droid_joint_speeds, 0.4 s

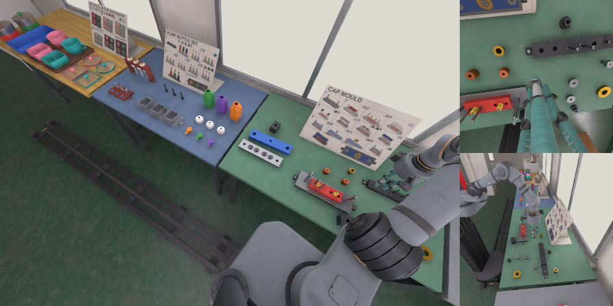R joints 5 8 55 88 -11 42 -68, 630 -112 126, 1 -1 -100, 70 -71 1, 21. Torso joints 874. Base. Head 40 60. Camera -9 211 891, 38 32 -87, 64 -77 0

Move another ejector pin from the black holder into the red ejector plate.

[0.32, -0.12, 0.52, -1.24, -0.21, 0.79, -0.45, 0.83, 0.000, 0.000, 0.000, 0.000, 0.00, 0.00]
